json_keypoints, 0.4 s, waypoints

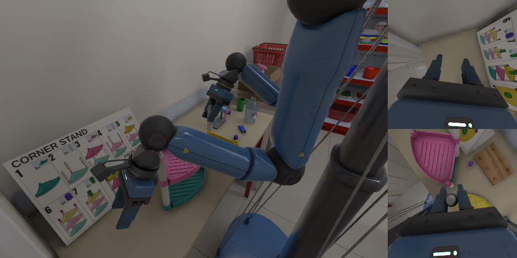R 366 38 1100, 22 44 -87, 90 -44 0, 26. L 345 485 1053, 23 45 -86, 89 -46 0, 48. Base. Camera 55 606 1460, 47 -70 -54, -83 -56 0
{"right": {"points": [339.6, -15.6, 1204.6, 345.4, 48.0, 1100.4, 387.1, 27.5, 1100.6]}, "left": {"points": [316.9, 431.9, 1156.9, 374.7, 470.0, 1053.1, 314.4, 500.9, 1053.0]}, "base": [0.0, 0.0, 0.000]}

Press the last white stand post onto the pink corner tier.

{"right": {"points": [340.6, -6.2, 1203.0, 358.0, 51.7, 1098.8, 376.2, 42.7, 1098.9]}, "left": {"points": [317.2, 432.0, 1156.8, 374.9, 470.0, 1053.1, 314.6, 500.9, 1053.0]}, "base": [0.1, 0.1, 0.000]}
